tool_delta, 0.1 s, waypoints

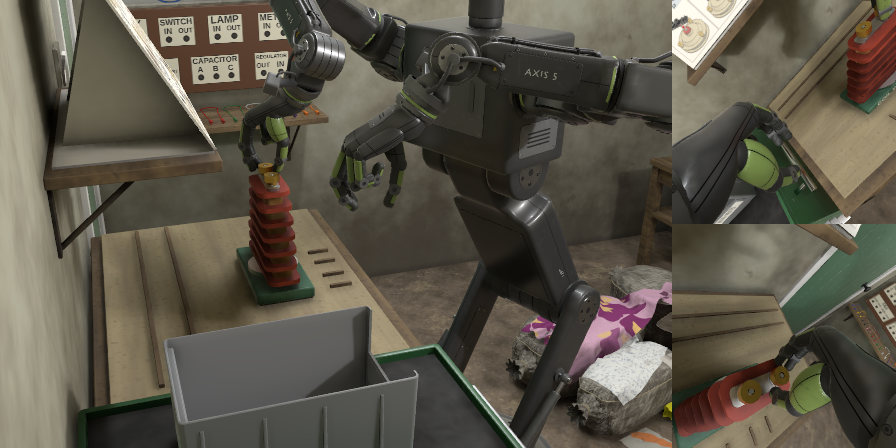R -125 411 1215, -1 100 1, -84 -1 54, 29, tips 14 26 124, 25 70 125, 6 70 125, -10 42 59, -21 40 53. L 45 376 961, 0 100 0, 100 0 4, 35, tips 15 -22 125, 24 -72 125, 6 -72 125, -10 -40 66, -21 -39 60. Base. Camera 630, 0 40 92, 100 1 0

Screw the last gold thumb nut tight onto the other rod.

R499502500500500427501t501499500i499500500m500499500r500499506l500499504 L500499500500500500501t500500500i500501500m500500500r500500499l499500499 B500500500
